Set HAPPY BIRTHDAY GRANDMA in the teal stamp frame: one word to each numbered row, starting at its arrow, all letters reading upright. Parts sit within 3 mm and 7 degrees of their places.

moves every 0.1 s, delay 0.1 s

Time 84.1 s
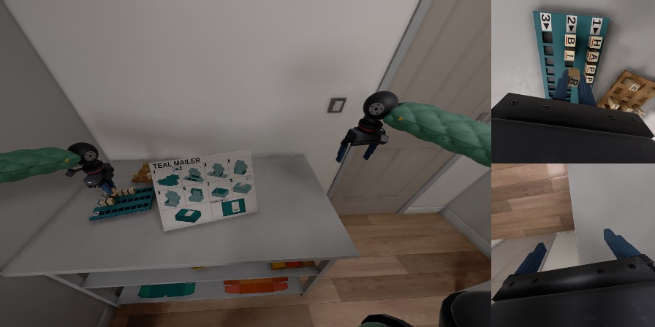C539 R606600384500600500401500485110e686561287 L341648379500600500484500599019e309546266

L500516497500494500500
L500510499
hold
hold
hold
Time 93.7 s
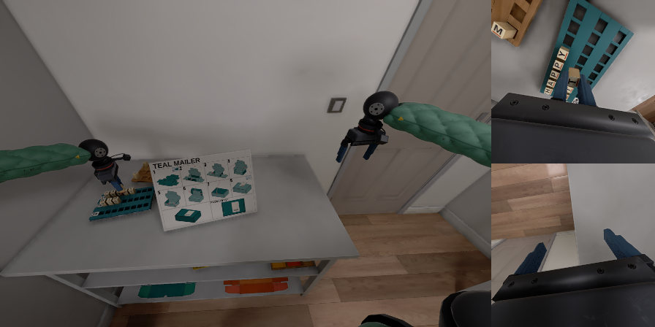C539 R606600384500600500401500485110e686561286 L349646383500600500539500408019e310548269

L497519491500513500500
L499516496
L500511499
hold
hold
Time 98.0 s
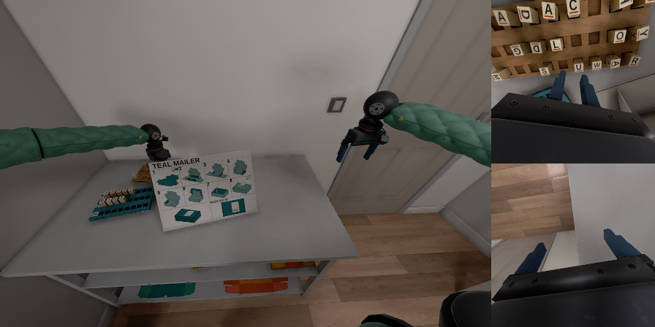C539 R606600383500600500401500485110e685561286 L391646423500600499594500467028e338547316

L528498528501481500500
L528500527500481500500
L527502527500482500500
L527505526501482500500
L526509525501482500500
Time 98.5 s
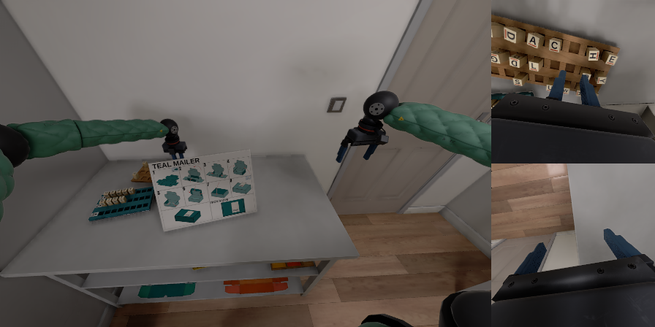C539 R605600383500600500401500485110e685561285 L406648438500600499600500502028e354550330

L520515520501485500500
L512523512500492500500
L504525504500497500500
L500519500501499500500
L499510499
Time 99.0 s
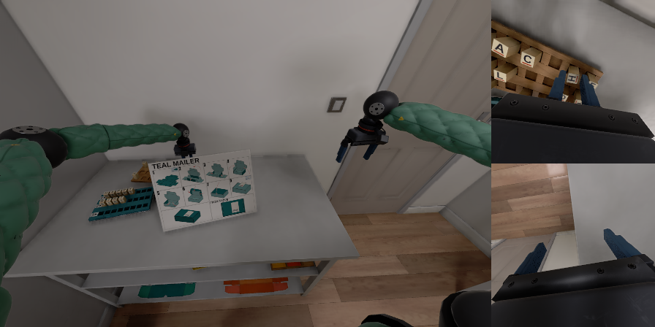C539 R605600383500600500401500485110e685561285 L412659445500600499599500517028e362557336

hold
hold
hold
hold
L499499499
hold
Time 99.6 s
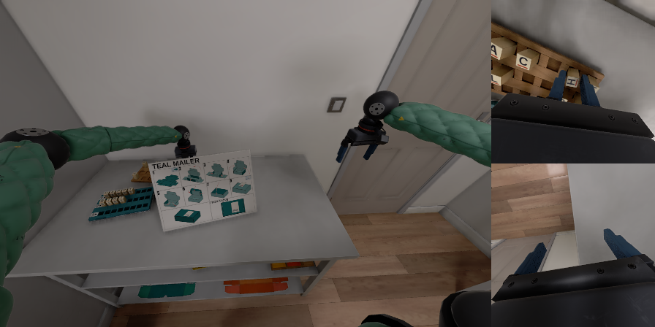C539 R605600383500600500401500485110e685561285 L412660445500600500599500517028e363558337

L498499498
hold
hold
hold
L499498499500500500484
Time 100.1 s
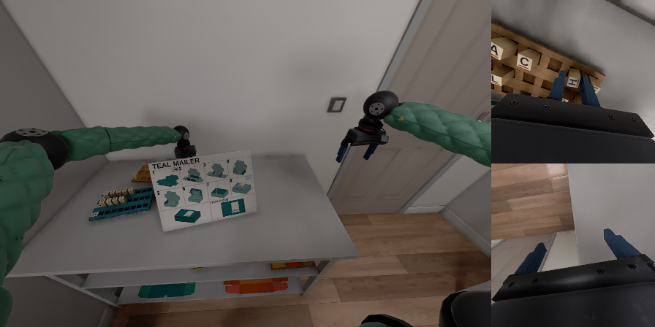C539 R605600383500600500401500485110e685561285 L411660445500600500599500517028e362558336

hold
hold
hold
L499495499
L499487499
L498476497500502500490e504490503
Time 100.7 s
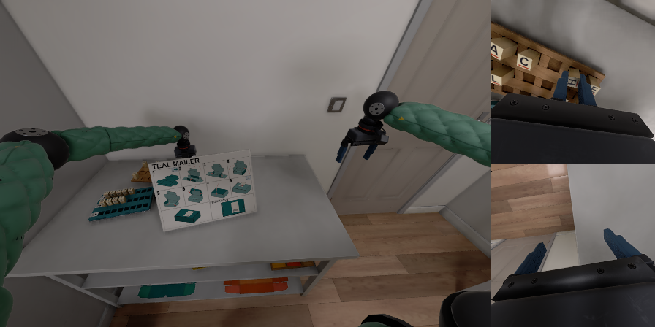C539 R605600383500600500401500485110e685561285 L411659445500600500599500517019e362557336

L497466495500507500500
L491464488500512500500
L481472479500516500500
L474482472500519499500
L471488469499520499500
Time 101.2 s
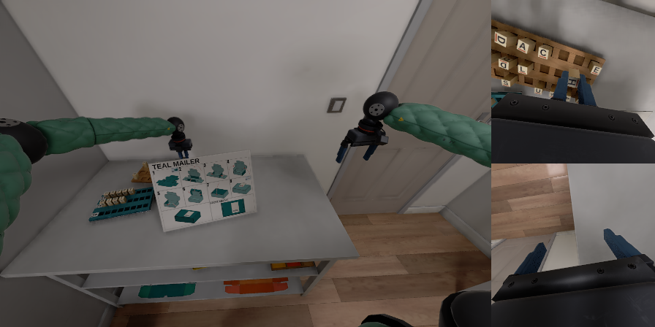C539 R605600383500600500401500485110e685561285 L406645439500600500600500497019e351548328

L470493467499520500500
L471496468500519500500
L471498468500519500500
L471499467500519500500e479500478
L471499467499520500500
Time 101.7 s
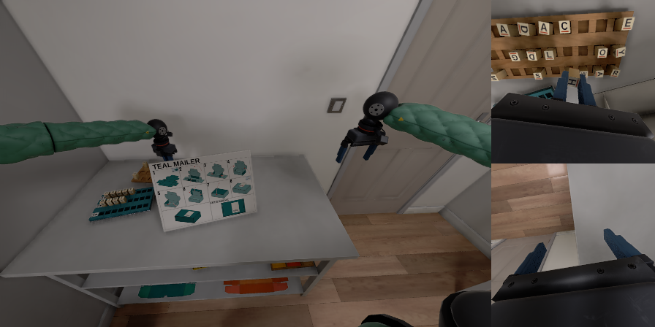C539 R606600383500600500401500485110e685561286 L391642422500600500592500462019e336546313

L470499467499520500500
L471498468500519500500
L470499467500519500500
L471499467500519500500
L472499468499519500500
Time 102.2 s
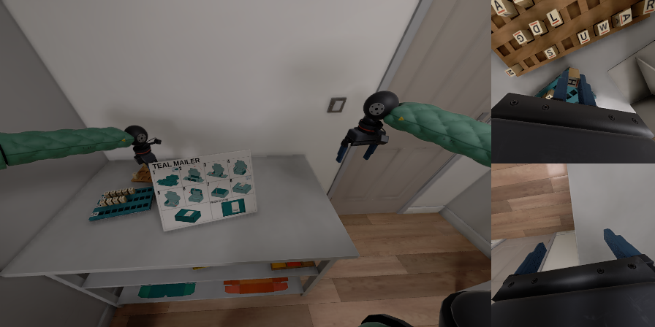C539 R606600383500600500401500485110e685561286 L376642405500600500573500431019e323545295

L470500467499520500500e484502473
L471501468500519500500e485500472
L471504468500519500500
L472508468499519500500
L475513473500518500500
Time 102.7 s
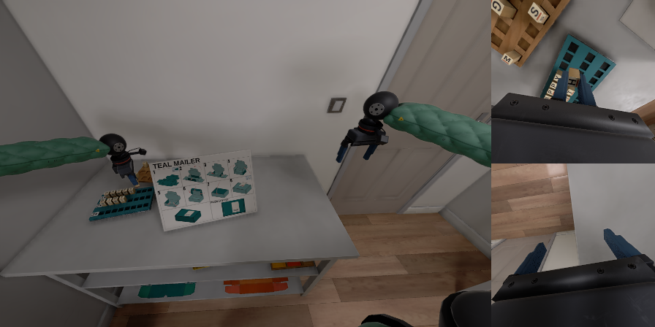C539 R606600383500600500401500485110e685561286 L361643389500600500543500410019e313546277

L482521480500515500500
L489523488500510500500
L495520494500505500500
L499511498
hold
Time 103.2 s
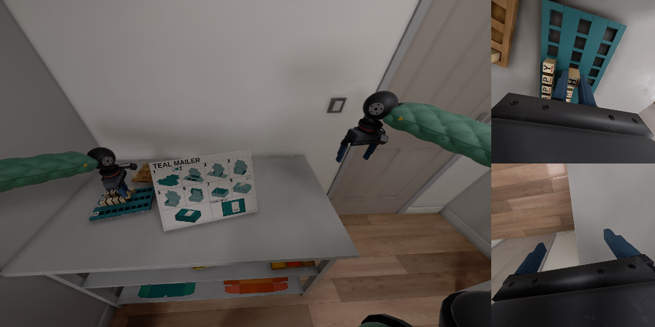C539 R606600384500600500401500485110e686561287 L354654382500600500525500403019e311550272

L501499499500500500500
hold
L500499499
hold
hold
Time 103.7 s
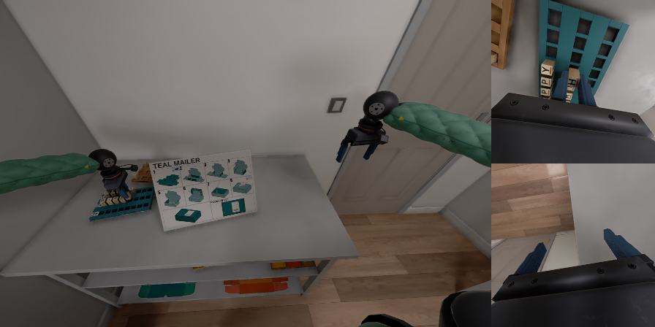C539 R606600384500600500401500485110e685561286 L354654382500600500525500403019e311551273

hold
L501499499
hold
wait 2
L499502499
L499506499
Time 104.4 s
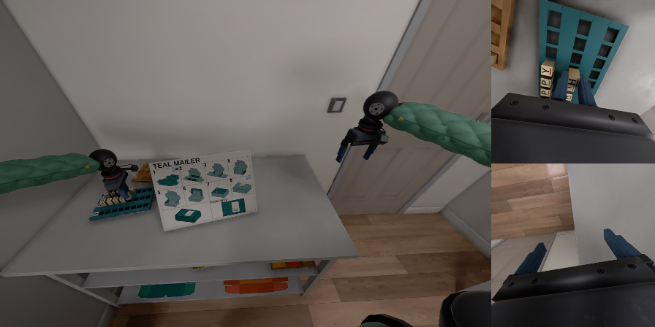C539 R606600384500600500401500485110e685561286 L355655382500600500525500403019e311551273

L499508499e504502510
L500508499e504501510
L500507499
L500506499
L500503500
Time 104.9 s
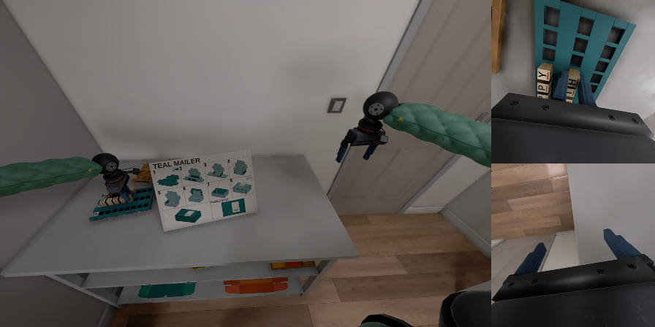C539 R606600384500600500401500485110e685561286 L354660382500600500525500403019e312552274

hold
hold
L499500499500500500514
hold
hold
L500499499
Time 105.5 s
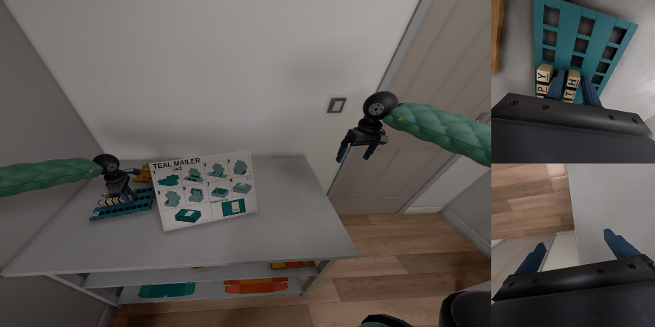C539 R606600384500600500401500485110e685561286 L354660382500600500525500403033e312552275

L500497499
L500491499
L500484500
L502476505500501500500
L504472512500503500500
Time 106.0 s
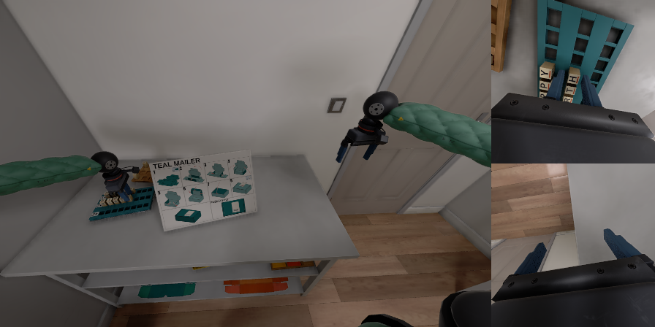C539 R606600384500600500401500485110e686561286 L355654383500600500524500403033e312550274

L509476525500506500500
L513482538500509500500e519495542
L516488546500511500500e524496549
L516493548500511500500e527499550
L516497547500511500500e529503549
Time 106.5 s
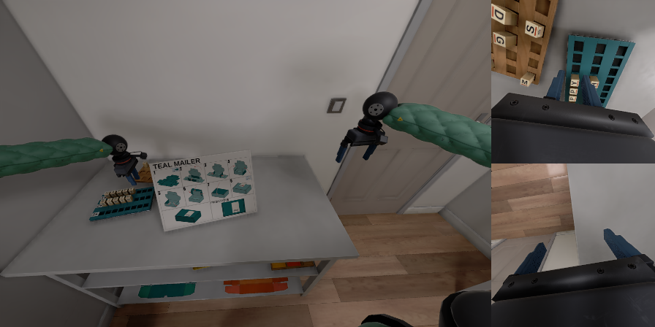C539 R606600384500600500401500485110e685561286 L361646403500600499509499400033e320547291

L516498548501511500500
L515501545501510500500
L515504546501511500500
L514508543500510500500
L512515536500509500500
